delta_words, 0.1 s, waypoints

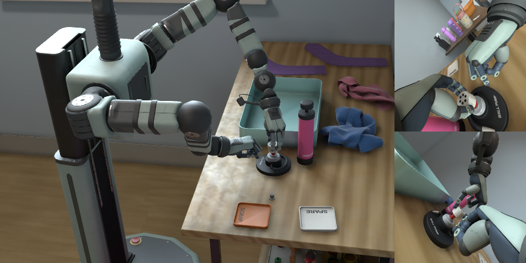R 107 1102 1535, 54 83 11, 82 -55 16, 0, tips 19 37 68, 14 40 105, 5 36 63, -8 34 56. L 161 1074 1557, 1 100 -5, -25 5 97, 26, tips 13 -19 105, 21 -58 105, 5 -58 105, -8 -36 47. Base. Camera 1158, -4 54 84, 100 7 0

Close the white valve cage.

R right 14 down 21 away 6 tipaway 1 tipright 5t499500500i500500500m500500500r500500500 L right 1 down 9 away 1 tipaway 0 close 15t501484496i498508498m500507498r500500500 B500500500
